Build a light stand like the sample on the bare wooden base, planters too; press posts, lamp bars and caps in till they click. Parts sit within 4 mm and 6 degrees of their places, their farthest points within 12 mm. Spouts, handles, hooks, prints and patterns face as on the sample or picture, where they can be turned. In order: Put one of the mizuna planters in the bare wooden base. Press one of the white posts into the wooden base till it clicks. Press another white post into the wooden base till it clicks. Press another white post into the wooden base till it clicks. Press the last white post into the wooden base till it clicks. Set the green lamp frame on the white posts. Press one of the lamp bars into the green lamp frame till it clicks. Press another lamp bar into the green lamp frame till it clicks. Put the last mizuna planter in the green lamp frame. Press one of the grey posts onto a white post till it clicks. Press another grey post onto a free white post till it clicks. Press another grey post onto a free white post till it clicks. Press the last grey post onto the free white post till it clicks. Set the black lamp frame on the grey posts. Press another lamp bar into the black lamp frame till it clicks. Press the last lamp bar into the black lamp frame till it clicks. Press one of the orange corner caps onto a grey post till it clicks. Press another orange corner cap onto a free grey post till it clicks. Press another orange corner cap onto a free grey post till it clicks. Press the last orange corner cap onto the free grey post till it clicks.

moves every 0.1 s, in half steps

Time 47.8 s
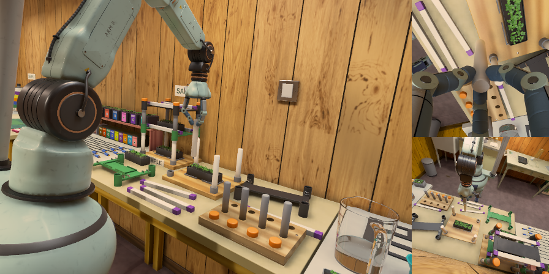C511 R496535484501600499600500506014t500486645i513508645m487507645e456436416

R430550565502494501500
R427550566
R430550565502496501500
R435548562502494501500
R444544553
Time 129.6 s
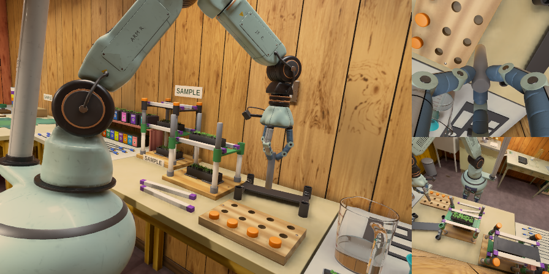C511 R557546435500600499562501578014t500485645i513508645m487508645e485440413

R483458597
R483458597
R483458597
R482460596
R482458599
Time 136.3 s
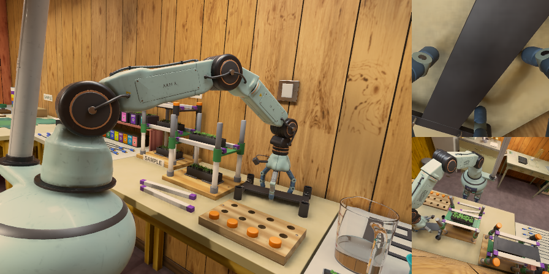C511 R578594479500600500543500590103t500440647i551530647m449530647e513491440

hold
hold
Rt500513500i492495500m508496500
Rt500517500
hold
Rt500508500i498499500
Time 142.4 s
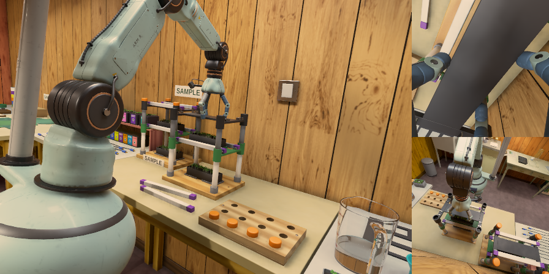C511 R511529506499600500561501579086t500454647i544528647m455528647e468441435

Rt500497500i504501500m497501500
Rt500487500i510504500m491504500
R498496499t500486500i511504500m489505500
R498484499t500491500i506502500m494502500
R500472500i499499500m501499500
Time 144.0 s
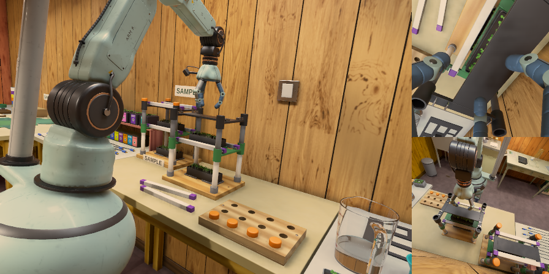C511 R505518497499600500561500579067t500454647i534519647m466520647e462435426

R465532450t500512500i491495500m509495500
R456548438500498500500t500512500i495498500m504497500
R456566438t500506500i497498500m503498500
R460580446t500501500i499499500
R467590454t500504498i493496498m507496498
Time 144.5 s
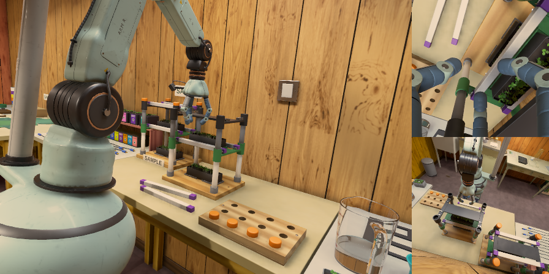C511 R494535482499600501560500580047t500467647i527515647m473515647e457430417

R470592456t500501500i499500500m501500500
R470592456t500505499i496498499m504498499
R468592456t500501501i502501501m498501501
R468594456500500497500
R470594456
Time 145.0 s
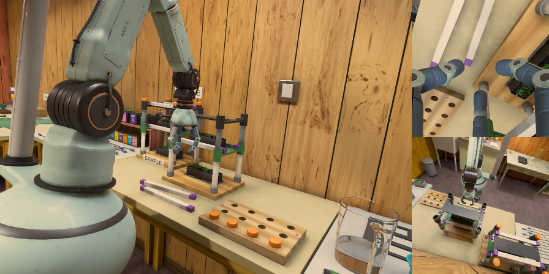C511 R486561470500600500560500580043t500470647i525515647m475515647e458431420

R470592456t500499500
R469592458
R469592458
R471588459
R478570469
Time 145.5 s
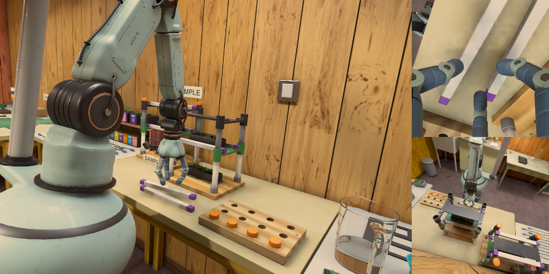C511 R477585459500600500560500580044t500469647i526515647m474515647e465439433

R484552481500498500500
R492528491
hold
R501500498
hold
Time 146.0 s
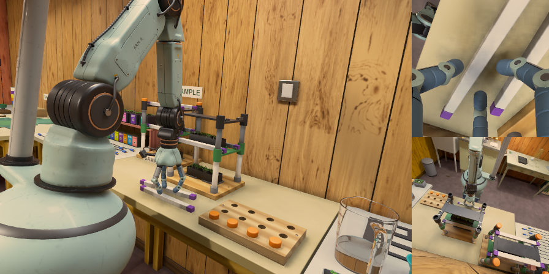C511 R476591457500600500559500580044t500469647i526515647m474515647e467443439

hold
hold
R502514501
R502526501
R500530500
R500526500500502500500
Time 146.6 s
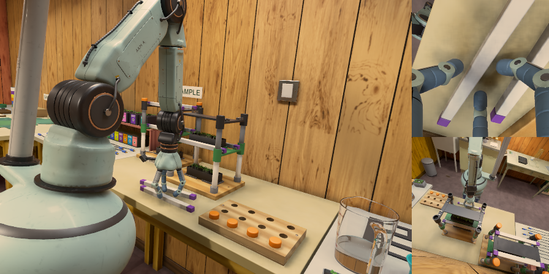C511 R476595457500600500559500580044t500469647i526515647m474515647e470447442

R501516498
hold
R500500500
hold
hold
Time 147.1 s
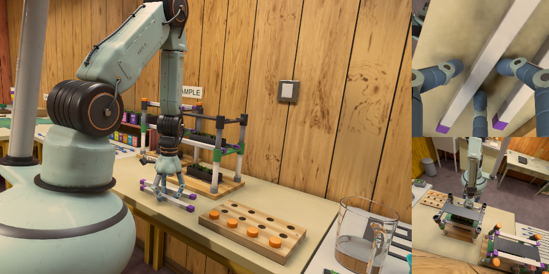C511 R476597457500600500560500580044t500469647i526515647m474515647e471449444

Rt500510500i493496500m508496500
Rt500512500
Rt500509500
Ri497498500
Rt500504499i497498499m503497499
Rt500506499i496497499m503496499
Rt500507498i495496498m504495498
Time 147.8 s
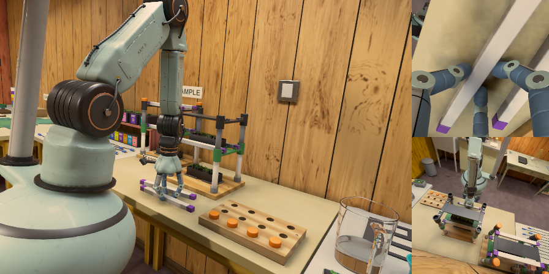C511 R476597457500600500560500580027t500480647i519511647m481512647e471449444

Rt500508497i494496498m505494497
Rt500508496i494495497m506493496
Rt500508495i494494497m506492496
hold
hold
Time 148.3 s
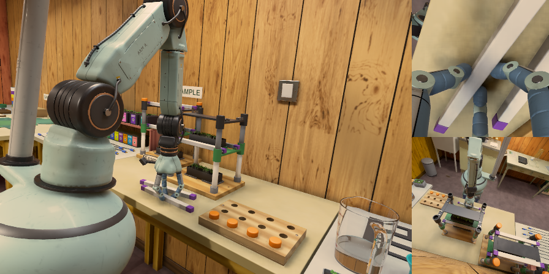C511 R476597457500600500560500580026t500480646i518511647m481510646e471449444

R504474505
R507446510
R511422518
R518406526
R520400530
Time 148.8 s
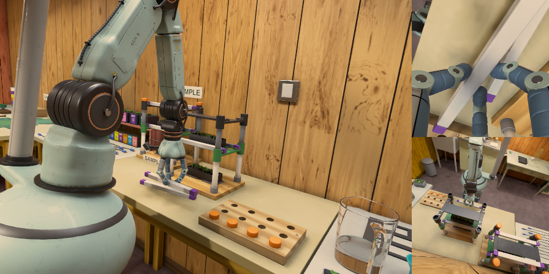C511 R479581461500600500560500580025t500480646i518511647m481510646e464438432

R520402530
R520402530
R520400530
R520402530
R522402531499502502500
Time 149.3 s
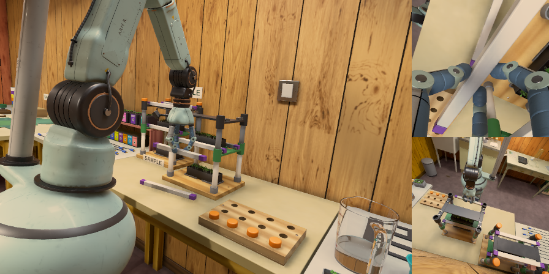C511 R485554469500600500560500580025t500480646i518511647m481510646e455429416

R522402531
R522402531
R520402530
R522402531
R528410540
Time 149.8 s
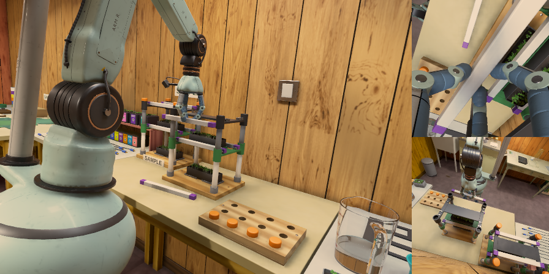C511 R490527477500600500561500579025t500480646i518511647m481510646e452427409

R533424549
R539450556500502500500
R540476557
R537496552
R528510540
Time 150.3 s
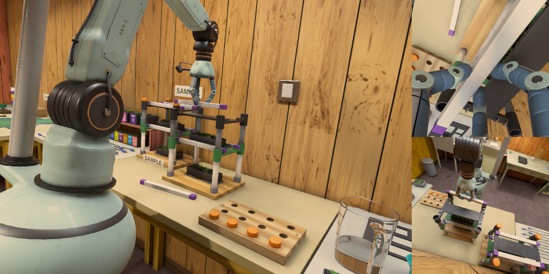C511 R500515491499600499562501579025t500480646i518511647m481510646e458431419

R519524529
R511532518501502498500
R506522509
R502508501
hold
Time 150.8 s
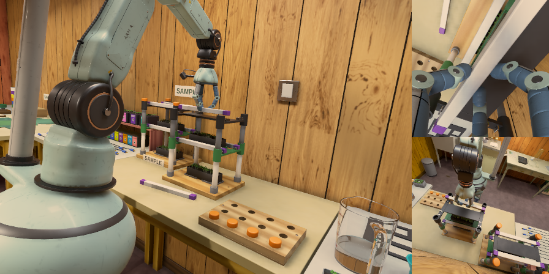C511 R503521496500600500562500578025t500480646i518511647m481510646e461434424

hold
R498502499503496500500
R496506499504494498500
R497508498504494498500
R498508499503494500500
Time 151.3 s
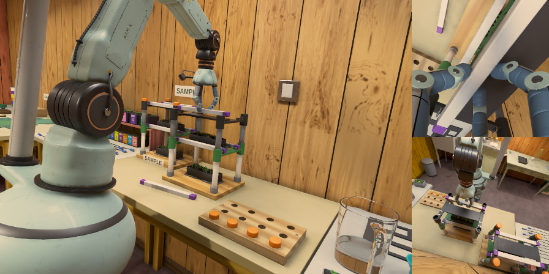C511 R503522496501600502560498580025t500480646i518511647m481510646e460433423

R498512499
R500516500
R500516500
R500512500
hold
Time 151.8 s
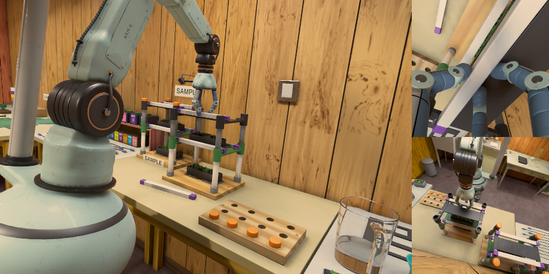C511 R503526496501600503559497581025t500480646i518511647m481510646e461433424

hold
Rt500501500i501499500m500501500
R500500500t500501500i500499500m501500500
Rt500499500i501500500m499500500
R500496500t500497500i502501500m497501500
R498482499498502499500t500496500i504502500m496502500
R495468494497504500500
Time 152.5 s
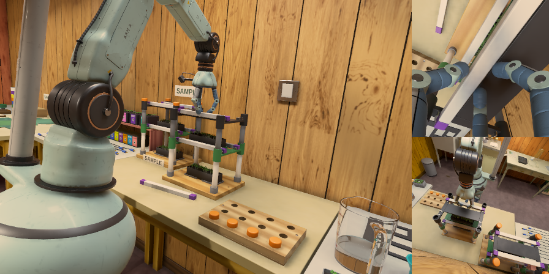C511 R502523495501600502559498580033t500476647i521513647m478512647e460433423

R486476485496506502500m498500500
R484494478t500498500i502500500m499500500
R489510485497502500500
R495524494m500501500
R499530502
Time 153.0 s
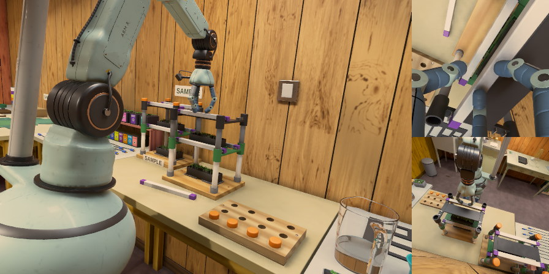C511 R500522492501600501562499579037t500473647i523513646m477512646e458432421

R500536500
R498536499
R498536499i500502502m500503502
Ri500502503m500503503
Rm500504504
R498532499t500496500i504504504m497506504
R498516499i504505504m496507504
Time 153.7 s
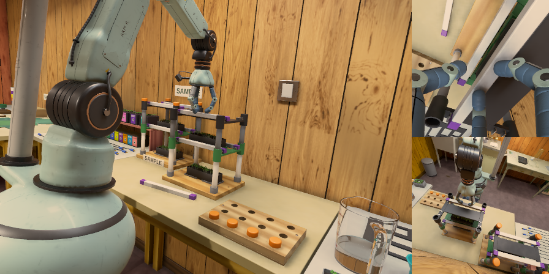C511 R500523492502600502562498579038t500472647i524513645m476512644e458431420

R498498499i505505504m496508504
R497478498i506505504m495507504
R489460495499498502500m495506503
R478456486500496500500i500499499m499499499
R470468480500494500500i498497498m501496498
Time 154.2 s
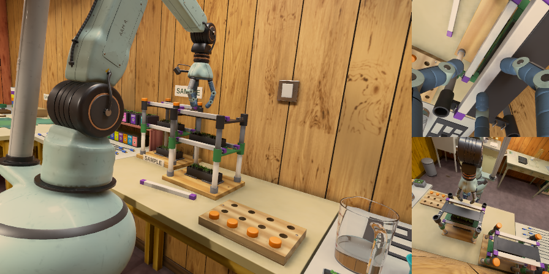C511 R497516490500600500560500580050t500470647i528518649m472519649e456430417

R473486483500494500500
R478508486499494502500i499499499m501498499
R481526489
R481544489500496500500
R481568489500496500500
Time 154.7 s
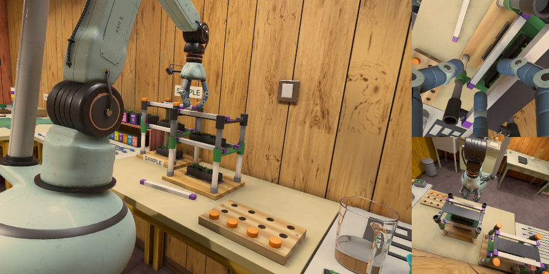C511 R491519486500600500557500582045t500470647i526515647m473516647e453428413

R479588487500496500500
R478598486500496500500
R476600485500494500500
R476598485
R476600485500496500500
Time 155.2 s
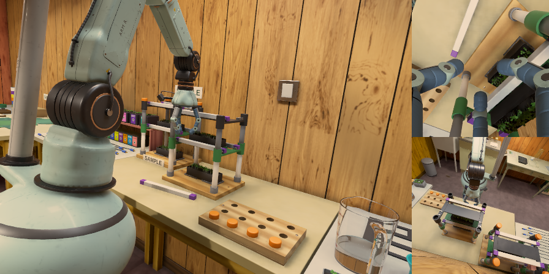C511 R485545483500600500553500585045t500470647i526515647m473516647e456431419

R478600486500494500500
R479598485
R477600483503496500500
R476600485503494500500
R478598486500494500500
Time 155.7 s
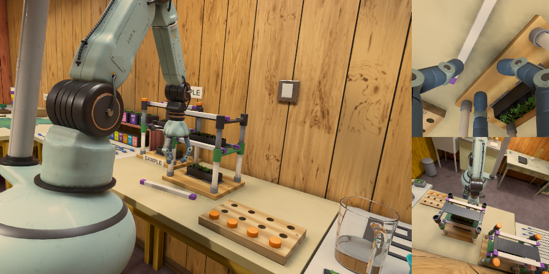C511 R479573479500600500549500587045t500470647i526515647m473516647e461438433

R478594486500496500500
R483576490500498500500
R489552492500498500500
R495528496
hold
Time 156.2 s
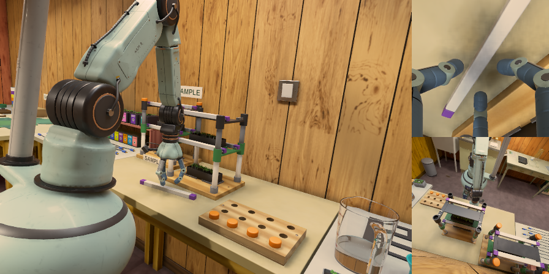C511 R475590476500600500547500589045t500470647i526515647m473516647e464447445

hold
hold
R500514500
R500528500
R500530503
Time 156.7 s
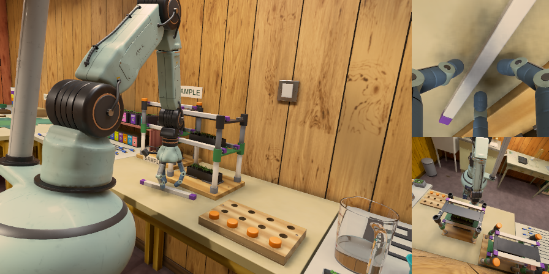C511 R475594476500600500546500589045t500470647i526515647m473516647e465449448

R499526502
R498516499
hold
R500500500
hold
Rt500510500i492495500m508495500
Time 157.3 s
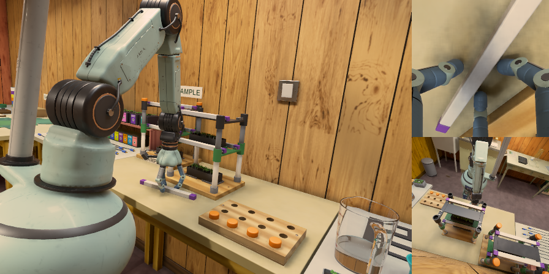C511 R475597476500600500547500589044t500470647i526515647m474515647e466452450

Rt500511500
Rt500509500m507496500
hold
Rt500504499i497498499m503498499
Rt500506498i495497498m505496498
Rt500507498i494496498m506495498
Rt500508497i493496497m507494497
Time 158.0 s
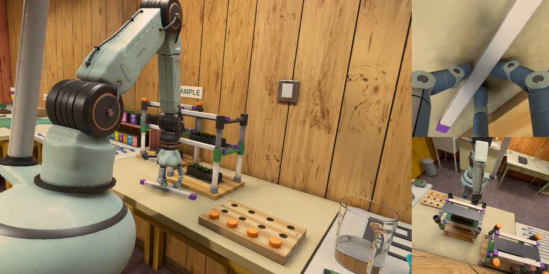C511 R475597476500600500547500589027t500480647i519511647m481511647e466452450

Ri493495497m507494497
Rt500508496i493494496m508493496
hold
hold
hold
R502474501
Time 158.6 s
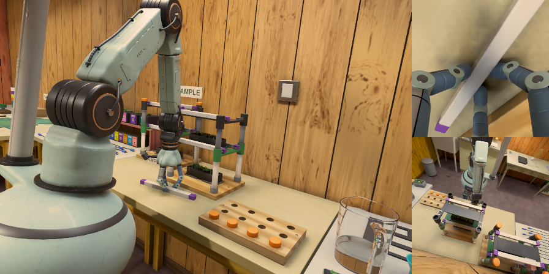C511 R475597476500600500546500589025t500480647i518511646m482511647e466452450

R505446504
R510420507
R512404511500502500500
R513398512
R513398512499502502500
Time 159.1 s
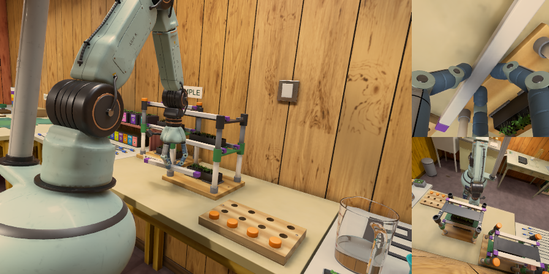C511 R477573479500600500547500588025t500480647i518511646m482511647e461439435

R513398512
R513398512500502500500
R513398512
R515396511
R515400511499502502500
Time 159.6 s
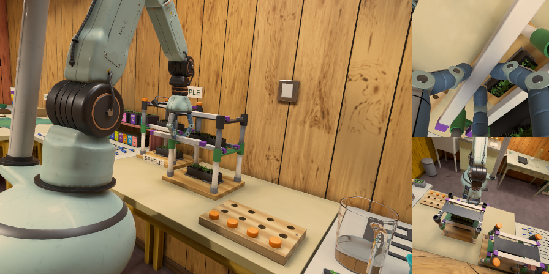C511 R481545482500600500549500587025t500480647i518511646m482511647e455430419

R513398512
R512398514
R517402515500502500500
R528418523500504500500
R538440536498504499500
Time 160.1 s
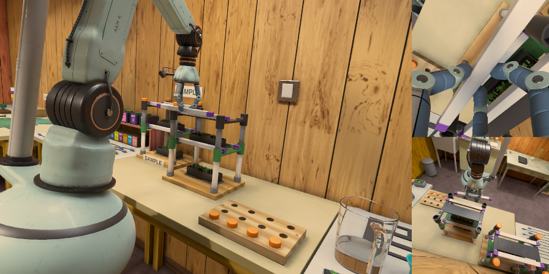C511 R487520487500600500551500586025t500480647i518511646m482511647e452428412

R558464553498506499500
R572482565500508500500
R576492568500510500500
R576494568501510498500
R570496564501508498500
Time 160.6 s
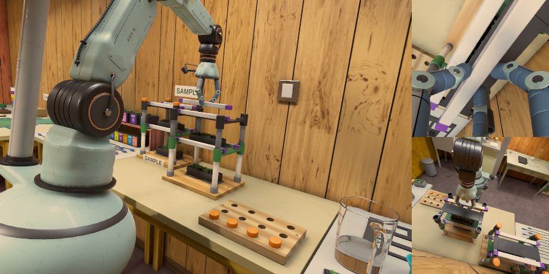C511 R506515504500600500558501582025t500480647i518511646m482511647e462436428

R563498556501508498500
R553504546501506498500
R538512536501504498500
R525524523501504498500
R515532513
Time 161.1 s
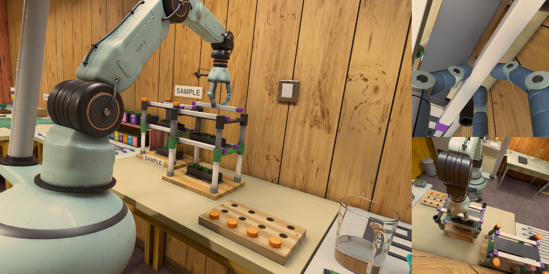C511 R517519514500600500562500579025t500480647i518511646m482511647e471446441

R507522508
hold
R498500499
hold
hold
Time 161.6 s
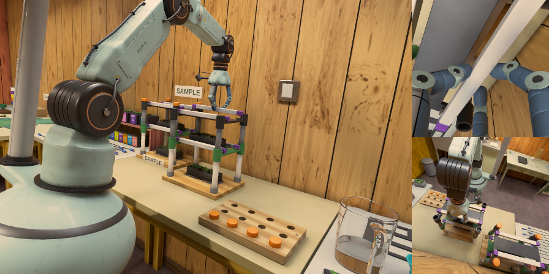C511 R517521515500600500562500579025t500480647i518511646m482511647e472447442

R500506500498498499500
R500512500497498498500
R497518500497498498500
R497520500
R500516500
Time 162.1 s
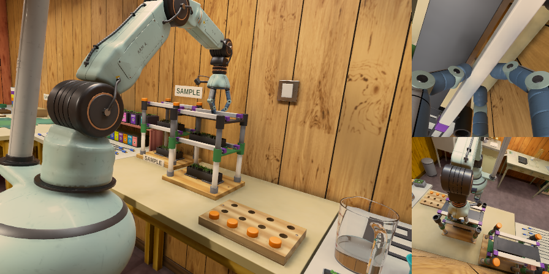C511 R517525515502600498561501580025t500480647i518511646m482511647e472448443

R501510498
hold
R500504500
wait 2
R500502500t500501500i500499500m500499500
R500500500t500501500i500499500m500499500
Rt500499500i501500500m499500500
R500498500t500497500i502501500m498501500
R500482497502502501500t500495500i504502500m496502500
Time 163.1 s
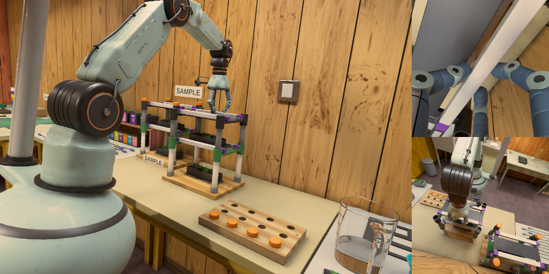C511 R517525515502600498561501580029t500478647i519512646m480512647e472448443

R495468494t500494500i505502500m495502500
R487476483503502502500t500496500
R482494477i502500500m499500499
R489512485
R496526495
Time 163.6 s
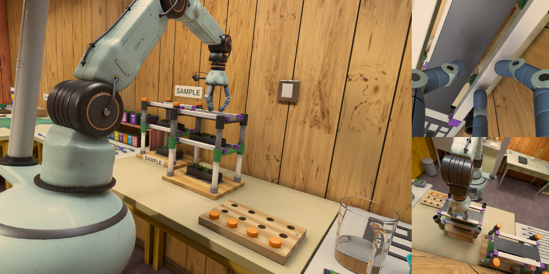C511 R515522511501600500562500579039t500473647i524514646m477513646e469444438

R500534500
R498540499m500500501
R498540499m500501502
Ri499501503
Rm501501503
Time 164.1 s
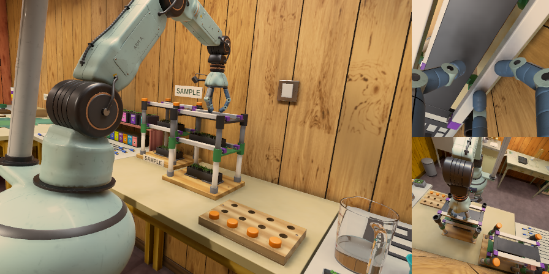C511 R515523511502600502562497579039t500473647i524513644m476513644e469443438

R498540499m501502504
R498536499t500498500i501502504m499503505
R498520499
R498500499i501502504m497504504
R499478494i502502503
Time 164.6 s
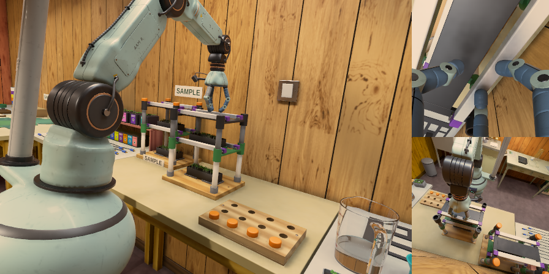C511 R514522511501600500562499579042t500471647i524515648m476515648e469444438

R501458486
R502456470i500500499m499499499
R502468457i500499498m500498498
R501484444i500499498m501498498
R501496434
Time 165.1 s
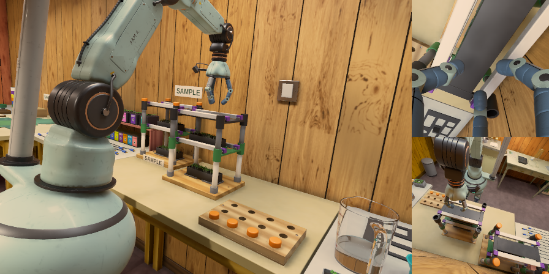C511 R515514500500600500562500579042t500471647i525515647m475514647e466438430

R501506417
R503512401
R502514392
R502514392
R504514394
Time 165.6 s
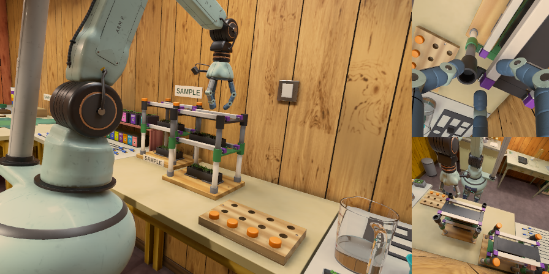C511 R515517472500600501562499579042t500471647i525515647m475514647e459429413

R504518394
R501536404
R501556414
R502574430
R502588440
